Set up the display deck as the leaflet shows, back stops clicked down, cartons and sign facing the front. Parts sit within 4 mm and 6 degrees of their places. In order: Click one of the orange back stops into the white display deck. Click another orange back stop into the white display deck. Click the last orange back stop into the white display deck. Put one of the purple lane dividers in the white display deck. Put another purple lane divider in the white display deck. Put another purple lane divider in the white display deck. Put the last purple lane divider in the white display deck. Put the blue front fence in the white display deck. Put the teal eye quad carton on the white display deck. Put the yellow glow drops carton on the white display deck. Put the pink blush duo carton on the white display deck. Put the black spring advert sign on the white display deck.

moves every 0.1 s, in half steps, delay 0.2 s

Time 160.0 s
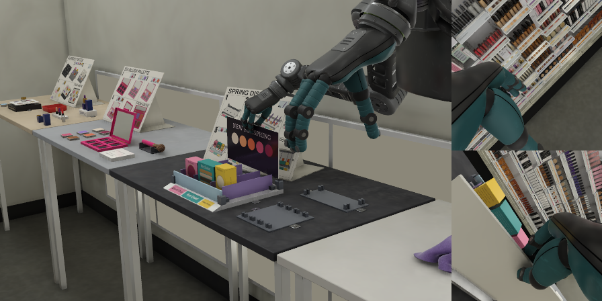C515 R512608733469588537417493445000t515538624i523552625m506553625r490543556e603570664 L530546442500600500594500534096t515512623i521394624m504394625r488393622e622546414

R500504500
R500508500
R500510500
R500512500
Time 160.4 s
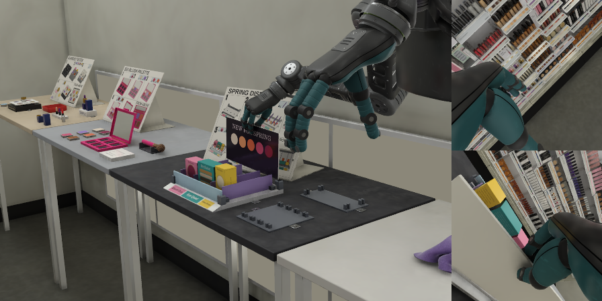C515 R512608733468587537417493444000t515538624i523552625m506553625r490543556e603571664 L530546442500600500594500534096t515512623i521394624m504394625r488393622e622546414

R500510500
R500506500
hold
hold
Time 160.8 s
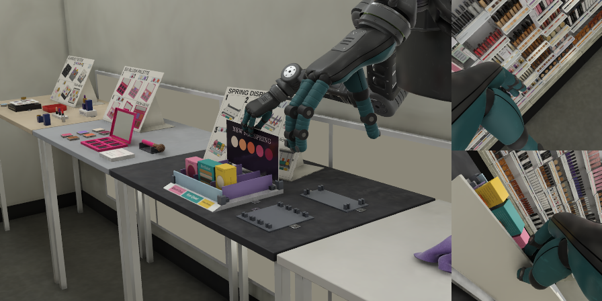C515 R512611733468587537417493444000t515538624i523552625m506553625r490543556e602571663 L530546442500600500594500534096t515512623i521394624m504394625r488393622e622546414

hold
R505502496498500501500
R505502491
R506502493498500501500
